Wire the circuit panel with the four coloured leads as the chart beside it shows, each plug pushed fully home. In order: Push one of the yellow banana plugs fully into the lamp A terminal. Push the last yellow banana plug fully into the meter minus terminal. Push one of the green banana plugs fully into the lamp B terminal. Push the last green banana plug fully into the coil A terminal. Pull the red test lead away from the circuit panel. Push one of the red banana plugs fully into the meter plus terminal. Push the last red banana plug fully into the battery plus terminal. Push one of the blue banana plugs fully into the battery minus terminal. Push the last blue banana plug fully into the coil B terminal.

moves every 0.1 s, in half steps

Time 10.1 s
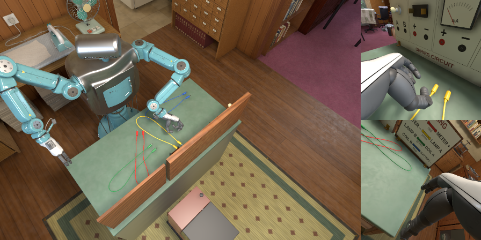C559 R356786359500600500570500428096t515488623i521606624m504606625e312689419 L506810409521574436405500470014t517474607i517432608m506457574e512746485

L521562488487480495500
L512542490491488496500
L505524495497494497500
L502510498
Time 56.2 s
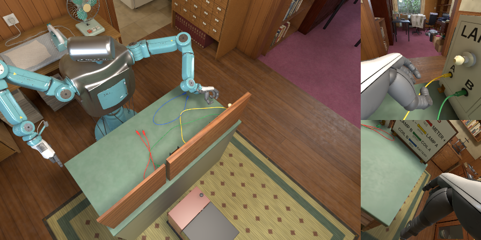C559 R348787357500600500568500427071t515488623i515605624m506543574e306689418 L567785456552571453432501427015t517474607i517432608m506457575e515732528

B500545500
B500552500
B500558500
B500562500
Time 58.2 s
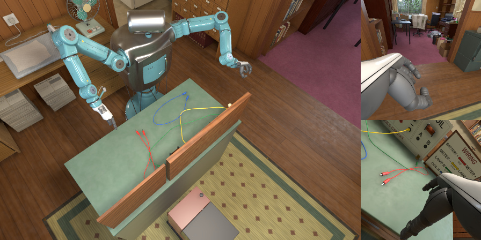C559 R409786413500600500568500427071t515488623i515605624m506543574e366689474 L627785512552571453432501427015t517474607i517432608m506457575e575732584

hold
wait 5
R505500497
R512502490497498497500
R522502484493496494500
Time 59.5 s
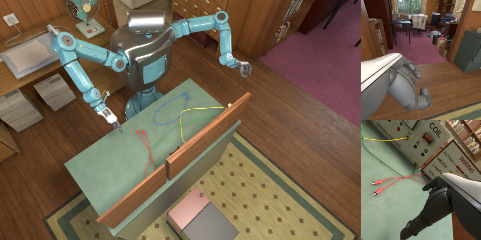C559 R419787406509599492571488431071t515488623i515605624m506543574e363695466 L627785512552571453432501427015t517474607i517432608m506457575e575732584

R571496456482494480500
R579492454481496475500
R584488452481498473500
R588482451482502472500e486578442
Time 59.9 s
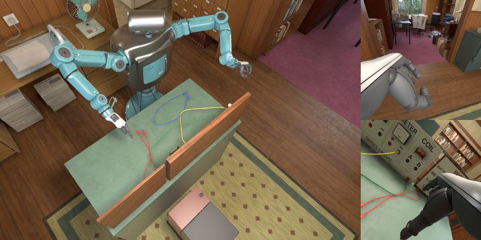C559 R433786397523596481570470435071t515488623i515605624m506543574e360706455 L627785512552571453432501427015t517474607i517432608m506457575e575732584

R588478449482506468500e488588442
R586472451483510466500e494596443
R580468450483514464500
R572464450487518465500
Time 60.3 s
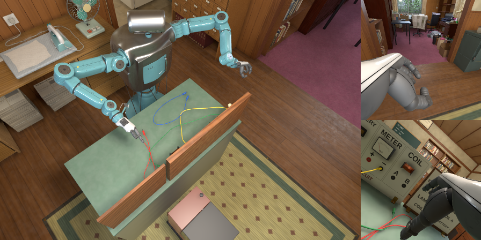C559 R455779384545583466554445437071t515488623i515605624m506543574e359725443 L627785512552571453432501427015t517474607i517432608m506457575e575732584

R562466450491522463500
R552470450498526463500
R539474451502530464500
R525484452507532467500e538612477
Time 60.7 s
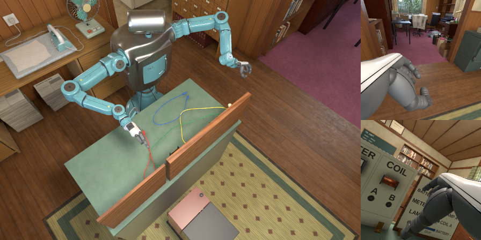C559 R466772373557568455525433430071t515488623i515605624m506543574e363749435 L627785512552571453432501427015t517474607i517432608m506457575e575732584

R514494454514534470500e544610485
R505510458520534474500e546608494
R499522465524532474500e551602501
R494538472527532477500e553596509
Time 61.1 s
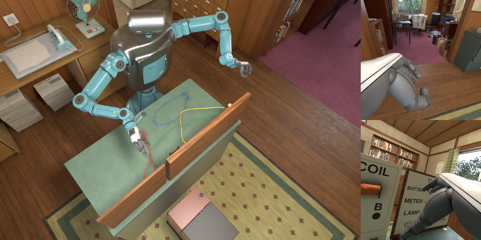C559 R468773364559563450494442419071t515488623i515605624m506543574e373771433 L627785512552571453432501427015t517474607i517432608m506457575e575733584

R490546478530530482500e554588514
R491554486534526485500e555580518
R493560494536522485500e553572521
R495562503535520487500e550562523
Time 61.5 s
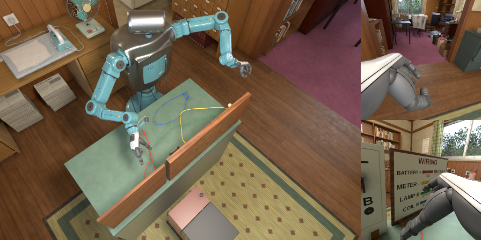C559 R466785361558568455471465411071t515488623i515605624m506543574e385788436 L627785512552571453432501427015t517474607i517432608m506457575e575732584

R496562507533516491500e548554523
R500558510530512492500e544546524
R499552512528510494500e538536522
R501544515524508495500e533528519
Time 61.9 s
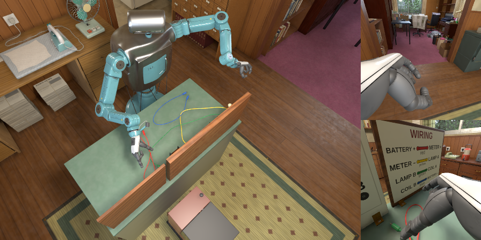C559 R466797363559573466461489409071t515488623i515605624m506543574e394798442 L627785512552571453432501427015t517474607i517432608m506457575e575732584

R503536515519506496500e525522516
R502528511515504499500e518516510
R501516506508502500500e511510506
hold
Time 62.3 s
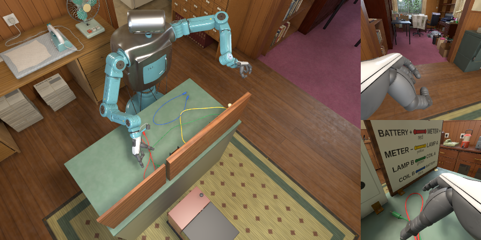C559 R466804366559575472458500409071t515488623i515605624m506543574e398802444 L627785512552571453432501427015t517474607i517432608m506457575e575732584

hold
R500500500500500500500
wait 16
R502502500t500505502i500489502
R504506499t500511501i500484500
R511516498t500511501i500485496
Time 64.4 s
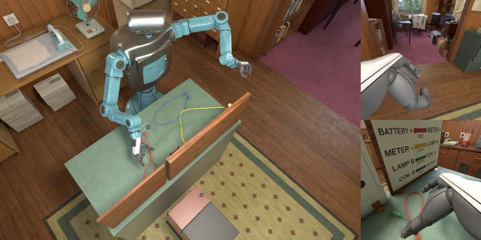C559 R466804366559576472458500409061t515493624i515595625m506543574e398802444 L627785512552571453432501427015t517474607i517432608m506457575e575732584

R515524495t500511499i500488489
R517528496500502500500t500509495i501488484
R519528496t500511489i501489488
R519530496t500512484i501490494
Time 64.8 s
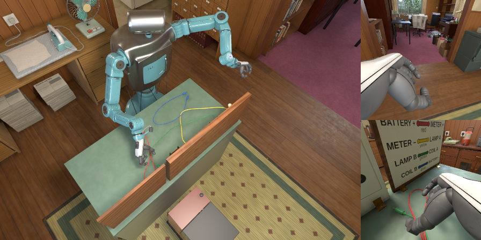C559 R470810365559576472457500410037t516508620i516577609m506543574e401804445 L627785512552571453432501427015t517474607i517432608m506457575e575732584

R518530494t500511487i501491498
R517530496t501511492i501494499
R517526496t501509497i500496499
R513518497t500501499i501496499
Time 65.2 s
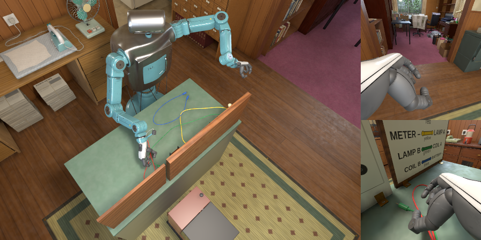C559 R474816364559576472457500410019t516521607i517569607m506543574e405805446 L627785512552571453432501427015t517474607i517432608m506457575e575732584

R507510497t500508497i502487495m500500498
Rt500501500i500500501m500500501
Rt501502501i499504502m500500501
Rt501500501
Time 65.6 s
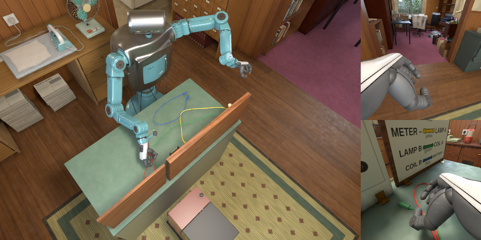C559 R475817364559575472457500410014t517525606i518565607m506543574e406806447 L627785512552571453432501427015t517474607i517432608m506457575e575732584

hold
hold
R509504496
R518508492
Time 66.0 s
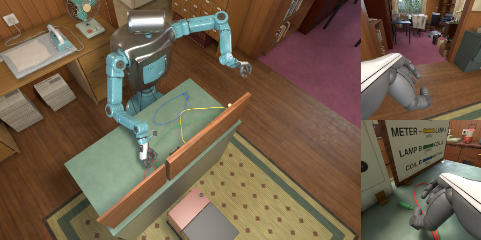C559 R475818363559576472457500410014t517526606i517568608m506543574e406806447 L627785512552571453432501427015t517474607i517432608m506457575e575732584

R532518486
R537526481
R528528485500502500500
R516526493
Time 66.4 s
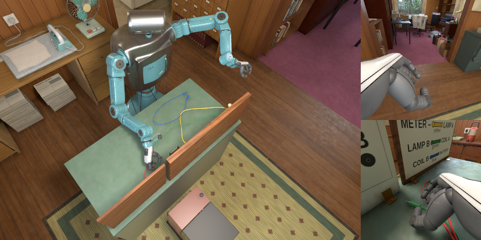C559 R482822360559576472457500410014t517526606i517568608m506543574e413805446 L627785512552571453432501427015t517474607i517432608m506457575e575732584

R505520497
R502512498
R500506500
Re493496496
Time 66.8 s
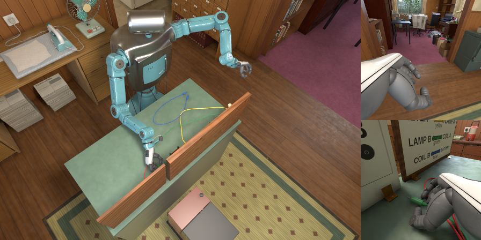C559 R483825360559576471456500410014t517526606i517568608m506543574e414806446 L627785512552571453432501427015t517474607i517432608m506457575e575732584

hold
hold
hold
hold
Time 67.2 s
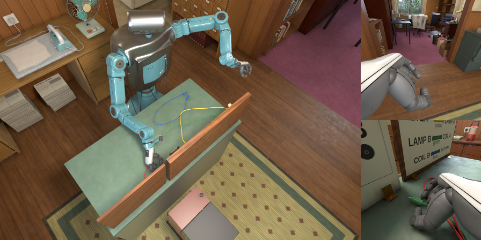C559 R483825360559576471456500410014t517526606i517568608m506543574e413805446 L627785512552571453432501427015t517474607i517432608m506457575e575732584

hold
hold
Ri500500499
Rt500504500i500496499
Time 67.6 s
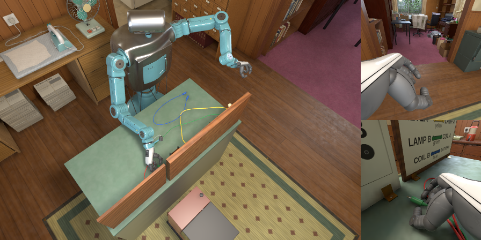C559 R483825360559576471456500410014t517526606i517568608m506543574e413805446 L627785512552571453432501427015t517474607i517432608m506457575e575732584

Rt500505500i500495500
hold
Ri500495500
Ri500495500
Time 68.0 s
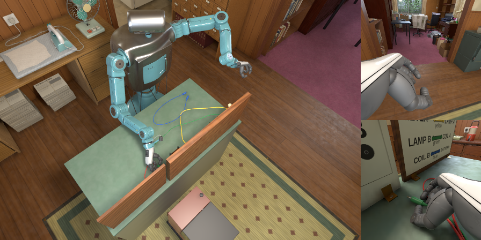C559 R483825360559576471456500410007t517531606i518563608m506543574e413805446 L627785512552571453432501427015t517474607i517432608m506457575e575732584

Rt501502500i501495500
Rt501503500i501495500
Rt500503500i501494500
Rt500503500i501494500
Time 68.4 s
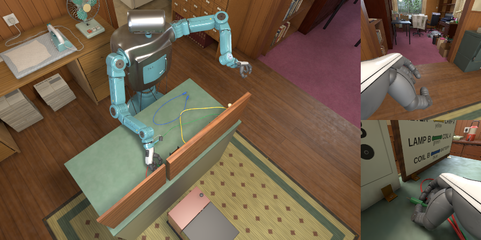C559 R483825360559576471456500410002t518533606i519558609m506543574e413805446 L627785512552571453432501427015t517474607i517432608m506457575e575732584

Rt500500499i500498499
Rt500505497i501494496m500500498
Rt501510495i502490494m500500497
R500498500t501512495i502489494m500500497
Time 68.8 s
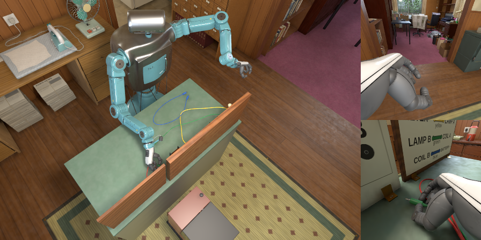C559 R483825360559576471456500410001t518534606i519556608m506543573e413805446 L627785512552571453432501427015t517474607i517432608m506457575e575732584

R498492502t501511495m500500497
R495478503i501489493m500500497
R492454510502502498500i501488493m500500497
R492430521505506497500t501511495m500500497
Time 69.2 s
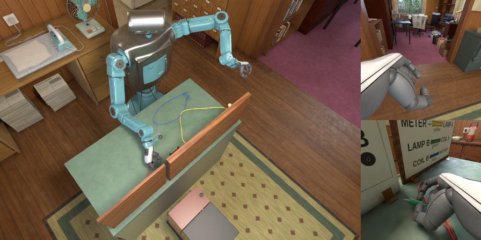C559 R482820361559575471456501410000t517534606i523556609m506543569e412805445 L627785512552571453432501427015t517474607i517432608m506457575e575732584

R493412533507510497500
R499404543509514496500m500500497
R510404551512520492500e542486484
R525416556514524491500t502512493m500500497e561482484
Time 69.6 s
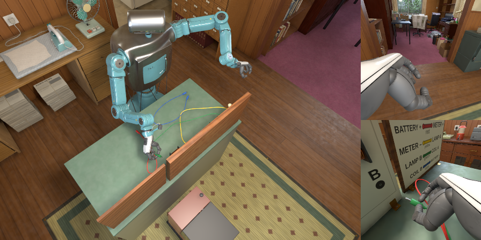C559 R481801369559575470447508416001t517534607i518556609m506544565e417803443 L627785512552571453432501427015t517474607i517432608m506457575e575732584

R551444556516524491500
R574476546515524489500
R586506527512522490500t502513493m500501499
R585524504510518492500e565476502
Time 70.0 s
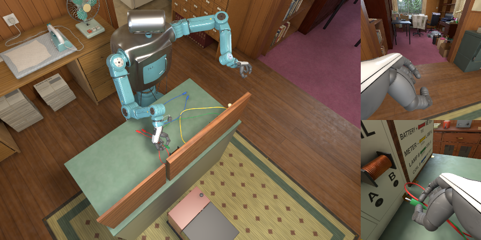C559 R495794379559574467434521428001t517534607i519556609m506544563e435800444 L627785512552571453432501427015t517474607i517432608m506457575e575732584

R573526485508512493500e542468486
R552520474505508495500e527468481
R531512478503506497500e514474484
R515506487e503484488
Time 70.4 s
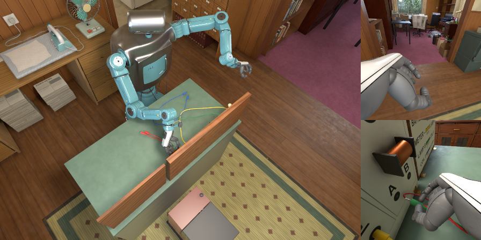C559 R507799375559573466430526434001t517534607i519556609m506544563e442793441 L627785512552571453432501427015t517474607i517432608m506457575e575732584

R505502495
hold
hold
hold
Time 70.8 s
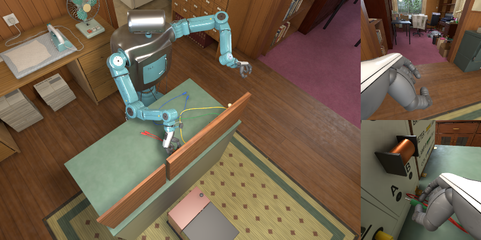C559 R508799374559573466430526434001t517534607i519556609m506544563e442792440 L627785512552571453432501427015t517474607i517432608m506457575e575732584

hold
hold
hold
hold
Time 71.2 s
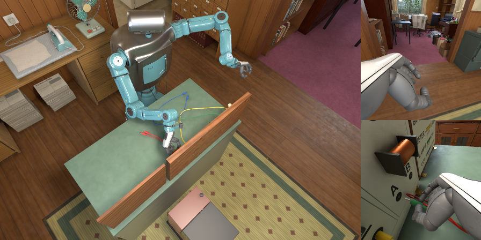C559 R508799374559573466430526434001t517534607i519556609m506544563e442792440 L627785512552571453432501427015t517474607i517432608m506457575e575732584

hold
hold
hold
hold
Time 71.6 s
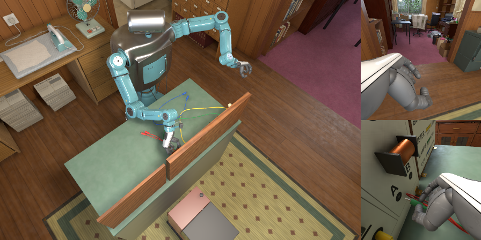C559 R508799374559573466430526434001t517534607i519556609m506544563e442792440 L627785512552571453432501427015t517474607i517432608m506457575e575732584

hold
R498500502
R491500506
R475502519498498502500
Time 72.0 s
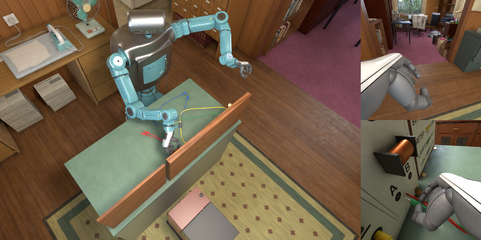C559 R507799375559573466430526434001t517534607i519556609m506544563e441793440 L627785512552571453432501427015t517474607i517432608m506457575e575732584

R456504532495494503500
R435508537491488506500
R420514540486484507500e401546514
R412526539482480508500e377542519
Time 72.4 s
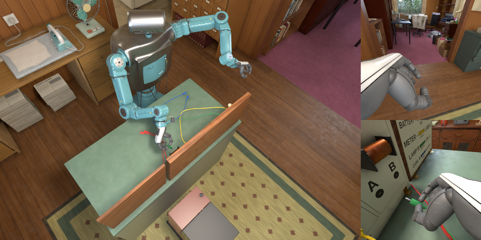C559 R494801382559572465434519427001t517534607i519556609m506544563e426801443 L627785512552571453432501427015t517474607i517432608m506457575e575732584

R413536535480476508500
R429548528480478506500
R446558521483482504500
R466560513489486504500
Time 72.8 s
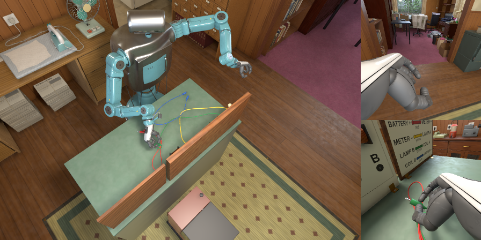C559 R479810388562570464446504416001t517534607i519556609m506544563e401807450 L627785512552571453432501427015t517474607i517432608m506457575e575732584

R480556508493492503500e450504524
R489546502496496501500
R496536501
R498526500498498500500
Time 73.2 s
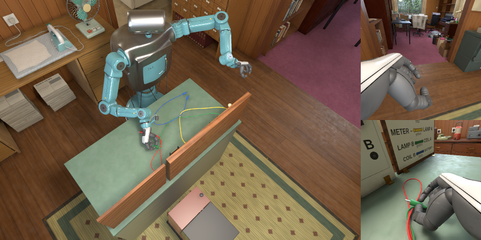C559 R476820389562570464450501413001t517534607i519556609m506544563e393808454 L627785512552571453432501427015t517474607i517432608m506457575e575732584

R500520500
R500512500
R500508502
hold
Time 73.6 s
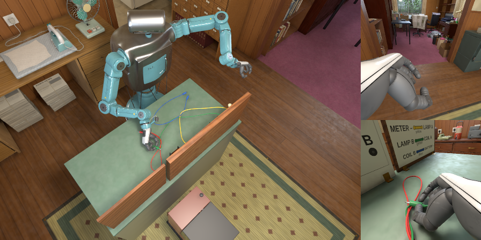C559 R476823389563569464451500413001t517534607i519556609m506544563e393808456 L627785512552571453432501427015t517474607i517432608m506457575e575732584

hold
hold
hold
hold
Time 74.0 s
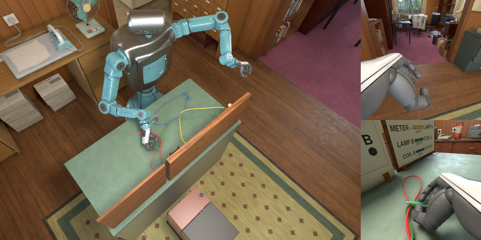C559 R476823389563569464451500413001t517534607i519556609m506544563e393809456 L627785512552571453432501427015t517474607i517432608m506457575e575732584

hold
Rt501511494i502490494
Rt501505498i501495498
Rt500499500i499500500
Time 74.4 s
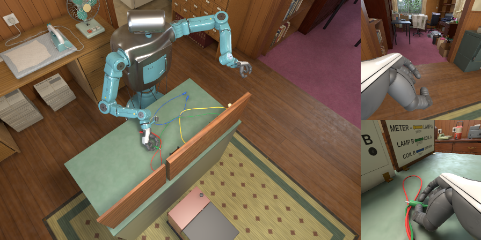C559 R476823389563569464450500413001t517534607i519556609m506544563e393809456 L627785512552571453432501427015t517474607i517432608m506457575e575732584

Ri499501500
R500502498t500498500i500503500
Rt500497500i500503500
Rt500495501i500506500m500500501
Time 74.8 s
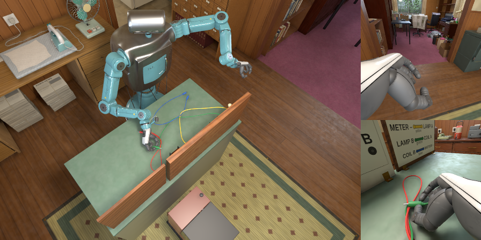C559 R476823389563569464450500413005t517531607i519558609m506544563e393809456 L627785512552571453432501427015t517474607i517432608m506457575e575732584

Rt499491500i498511499m500499505
Rt500495500i499509499m500498507
Rt500499498i499505499m500499507
Rt500502499m500500506
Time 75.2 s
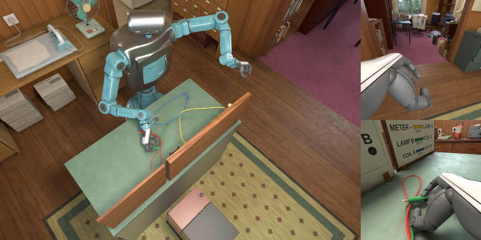C559 R476823389563569464450500413016t517525607i517568608m506543570e393809456 L627785512552571453432501427015t517474607i517432608m506457575e575732584

Rm500501504
hold
R500498502
R498492502m500500501
